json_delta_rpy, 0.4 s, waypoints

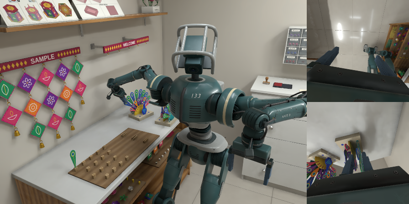R -152 -734 924, -54 3 -84, -6 -100 0, 24. L 361 408 1081, 0 0 -100, 0 -100 0, 110. Base. Camera 1086 607 1632, -71 -60 -37, -63 77 -3

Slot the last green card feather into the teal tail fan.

{"right": {"position": {"x": 141.5, "y": 22.0, "z": 17.6}, "rotation": {"roll": 0.6, "pitch": -16.2, "yaw": 3.6}}, "left": {"position": {"x": 0.4, "y": 0.2, "z": -0.3}}, "base": {"forward": -0.1, "left": 0.0, "turn_left": 0.0}}
